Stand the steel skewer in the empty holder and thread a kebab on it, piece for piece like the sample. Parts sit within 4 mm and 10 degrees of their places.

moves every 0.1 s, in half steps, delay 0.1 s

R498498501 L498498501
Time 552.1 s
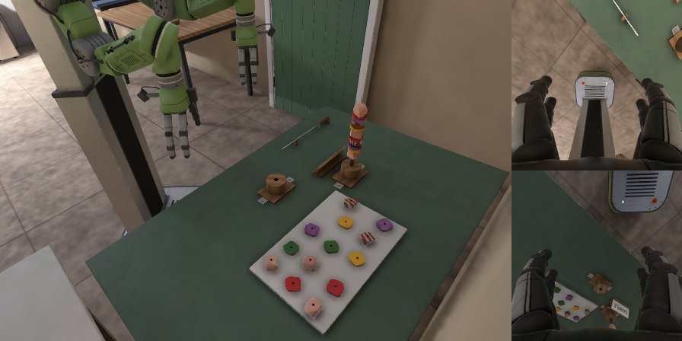C540 R444610420500600500505500600126t518426647i518574647m482574647r482426647e384566464 L487602501500600500495500400126t518574647i518426647m482426647r482574647e423555541

hold
Re504512498 Le502498499
hold
hold
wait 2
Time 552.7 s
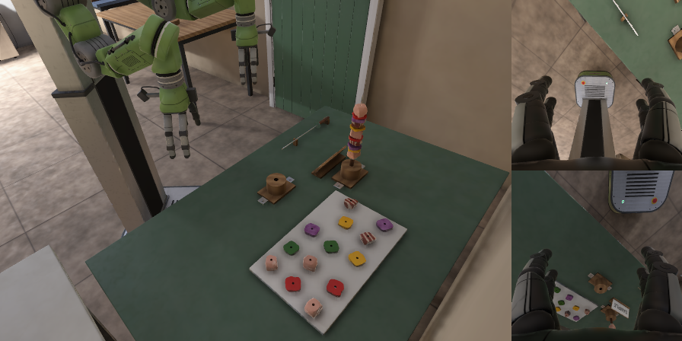C540 R444610420500600500505500600126t518426647i518574647m482574647r482426647e385568464 L487602501500600500495500400126t518574647i518426647m482426647r482574647e423554541

B500499499
B503493496
B509483489
B515470481
B519459474
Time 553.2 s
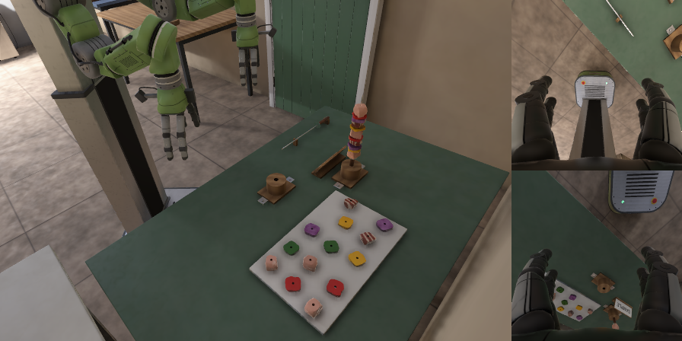C540 R444609415500600499507501600126t518426647i518574647m482574647r482426647e385568461 L488602496500600499493499400126t518574647i518426647m482426647r482574647e425554537

B523451469
B526446465
L499500498 B527443463
B526443463
B524446466
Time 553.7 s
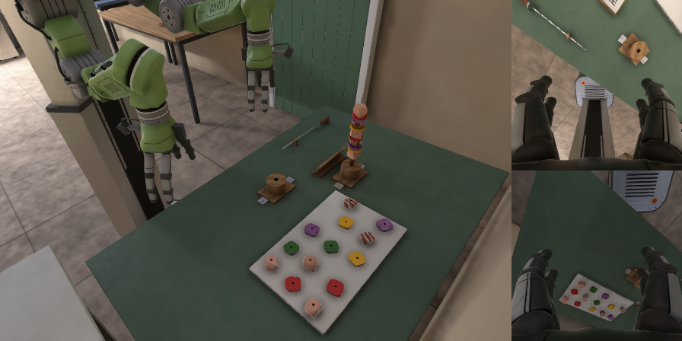C540 R444610378500600500519500598126t518426647i518574647m482574647r482426647e390568433 L497603452499600500481500402126t518574647i518426647m482426647r482574647e438554505

B522452469
B518461474
B514471481
B509483489
hold
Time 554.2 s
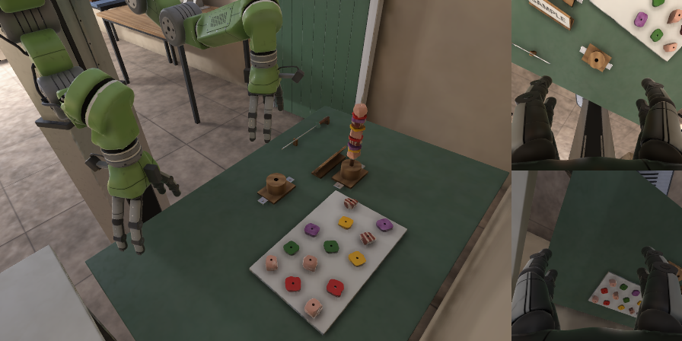C540 R439610350500600500528500596126t518426647i518574647m482574647r482426647e390568409 L499602419500600501472501404126t518574647i518426647m482426647r482574647e445554475

hold
hold
hold
hold
hold
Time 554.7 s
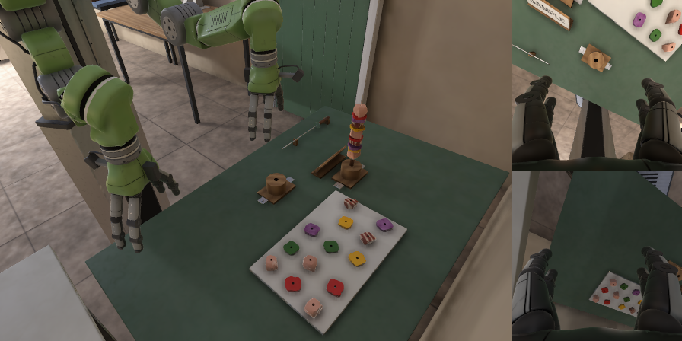C540 R438609351500600500528500596126t518426647i518574647m482574647r482426647e391568407 L499602420500600500472500404126t518574647i518426647m482426647r482574647e446554473

hold
hold
hold
hold
hold
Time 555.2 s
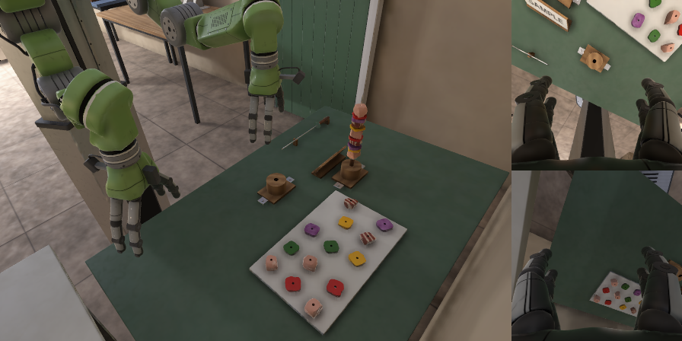C540 R439610350500600500528500596126t518426647i518574647m482574647r482426647e391568407 L499602419500600500472500404126t518574647i518426647m482426647r482574647e446554473

hold
hold
hold
hold
hold
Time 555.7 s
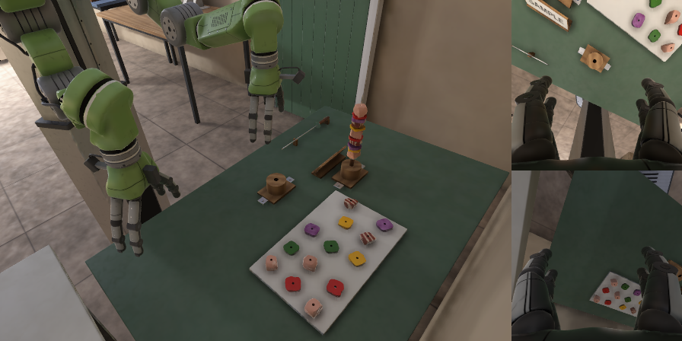C540 R439610350500600500528500596126t518426647i518574647m482574647r482426647e391568407 L499602419500600500472500404126t518574647i518426647m482426647r482574647e446554473

hold
hold
hold
hold
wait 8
R494496476488488505500t500502500i500499500m500499500r500501500 L535490509502498485500t500498500i500502500m500502500r500498500
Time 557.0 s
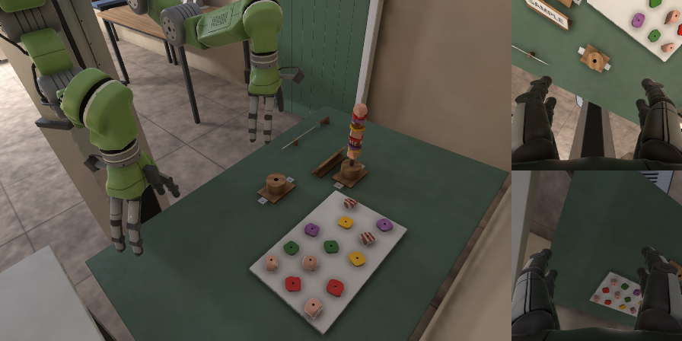C540 R439610350500600500528500596126t518426647i518574647m482574647r482426647e391568407 L499602419500600500472500404126t518574647i518426647m482426647r482574647e446554473

R488492446475474512500t500507500i500493500m500493500r500507500 L576476518504498466500t500493500i500507500m500507500r500493500
R487480412462456518500t500512500i500488500m500488500r500512500 L621454525505496446500t500488500i500512500m500512500r500488500
R488468386451444526500t500511500i500489500m500489500r500511500 L652430530506494429500t500489500i500511500m500511500r500489500
R495448367442434534500t500509499i500490499m500490499r500510499 L673394535507494415500t500491500i500511500m500511500r500489500
R505428360436428542500t500506500i500489500m500489500r500511500 L678364538507496407500t500494500i500511500m500511500r500489500
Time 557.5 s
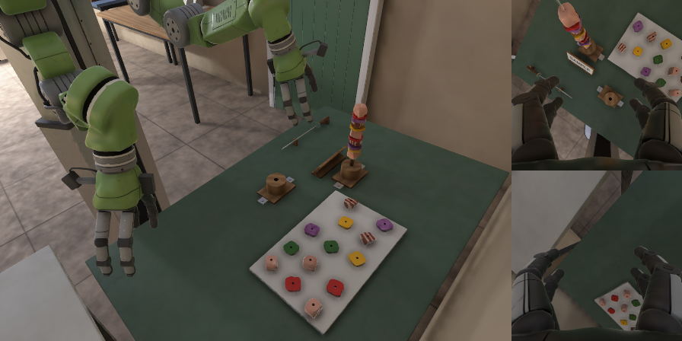C540 R436605329490595470492530595107t518439647i518561647m482561647r482439647e393569404 L528591425540592506479515403107t518561647i518439647m482439647r482561647e449555472

R519406364433426548500t500504500i500489500m500489500r500511500 L665336536506500403500t500495500i500511500m500511500r500489500
R533390373433426551500t500505500i500488500m500488500r500512500 L644320531506502403500t500495500i500511500m500511500r500489500
R548376389432430554500t500507500i500489497m500489497r500511497 L614308521507508404500t500494500i500511497m500511497r500489497
R561366407429432556500t500508500i500489493m500489493r500511493 L587302512508514408500t500492500i500511493m500511493r500489493
R574360430428436560500t500508500i500487486m500487486r500513486 L558306501510518413500t500491500i500512487m500512487r500488487
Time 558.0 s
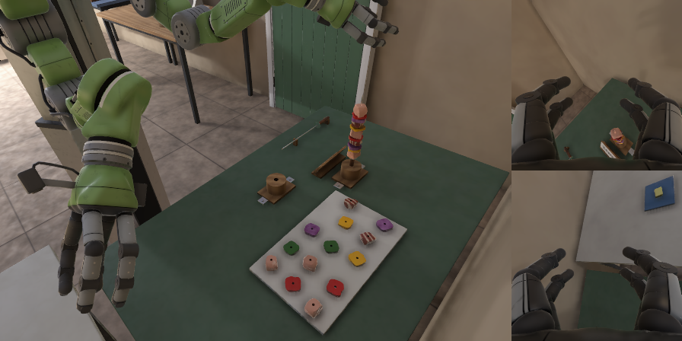C540 R445578294493557418425551542080t518448647i518544645m482544645r482456645e398570398 L567546432594533508497532405080t518552647i518456645m482456645r482544645e453557471

R585356447426440562500t500509497i500489487m500489487r500510487 L536312492512524416500t500491497i500512487m500512487r500488487
R596356472426444565500t500509493i500496493m500496493r500504493 L511330476518530422500t500491493i500511490m500511490r500489490
R605360493425446563500t500509490i500498496m500498496r500502496 L493348466523532427500t500492490i500511496m500511496r500490496
R610366519422448563500t500508489 L477376454527536435500t500490487i500509499m500509499r500491499
R610378538422454563500t500504494 L468402448532540443500t500489490i500505500m500505500r500495500
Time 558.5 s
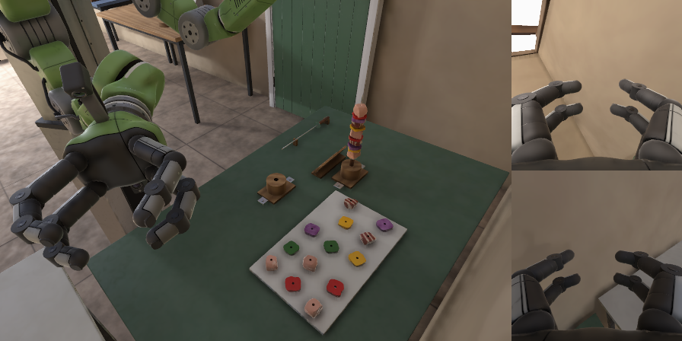C540 R470541284524501403403504476053t518463638i518532632m482532632r482468632e402570395 L573500425594469485501547412047t518537639i518474631m482474631r482527631e458557472

R594404550431462552500t500503496 L464438452533536456500t500491494i500505500m500505500r500495500
R575428553442470540500t500502496 L468466462530528467500t500493498i500505500m500505500r500495500
R564444552449474536500t500502500i500498499m500498499r500502499 L470482467525524474500t500493500
R567450558446474536500t500503501i500493498m500493498r500507498 L469494466529526479500t500494500
R570454571440474538500t500501499i500501500m500501500r500499500e499478501 L469516460536528483500t500495500e492428521
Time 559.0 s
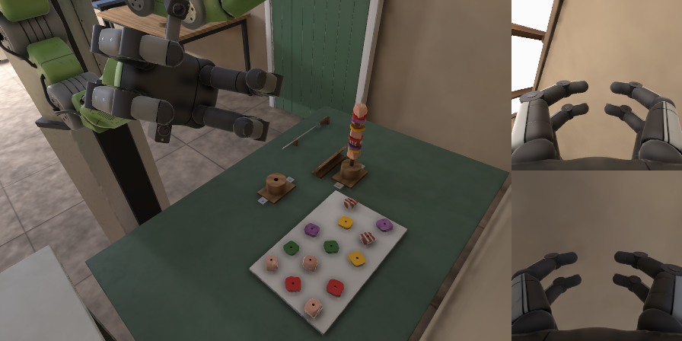C540 R493519297556470423423448464047t518467632i518530630m482530630r482470630e404567393 L566488412572451451498569427026t518524631i518481631m482481631r482519631e456545478

R574458584434472541500r500498501 L469534458543530485500t500496500
R584458610417468546500e488378514 L472560460551532491500t500499499i500503498m500503498r500497498e506472516
R598466649397460553500 L473590470561534496500t500499500i500500499m500500499r500499500e513490515
R594496666396456555500 L478624490569532505500t500499500e518508516
R570520650402460546500 L484644512573528512500i500499501m500499501r500501501e520518517
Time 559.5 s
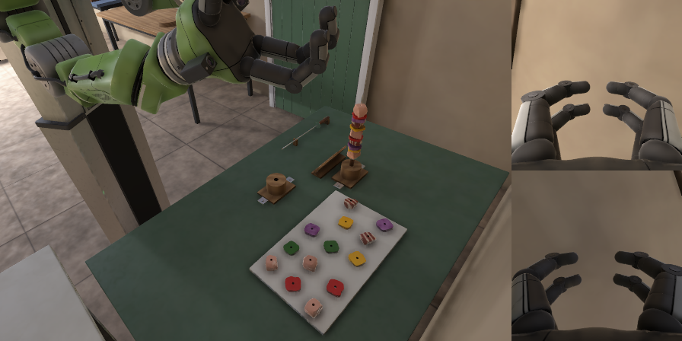C540 R513510323584459466455411498047t518468631i518532630m482532630r482469631e403549395 L558503402551475418490593465020t518519631i518483630m482483630r482517630e456534482

R549546640403462542500e506496492 L493668539577520522500t500499500r500501500e522530515
R535560633403460539500 L496674566578514526500e523526517
R517576625402456535500 L494680600582508531500e518508519
R499588617402454530500 L490678631583504535500e515492519
R480600605403450527500 L483670665584496542500e515492522
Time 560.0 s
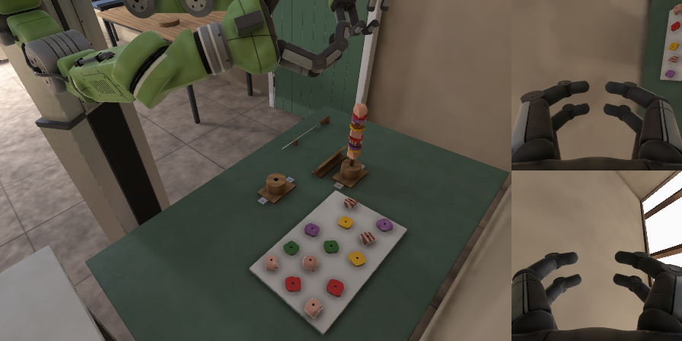C540 R524526359596486524474427563047t518468631i518532630m482532630r482469631e405546394 L556549418537543417469589532020t518518631i518482631m482482631r482518631e459540487

R466608590405448524500 L474658689584490545500
R453612570411446524500 L465636702583488543500
R447606551418448520500 L459608705577486540500
R443594530430452518500 L453582689569484537500
R445578517444456516500 L454554664559486532500
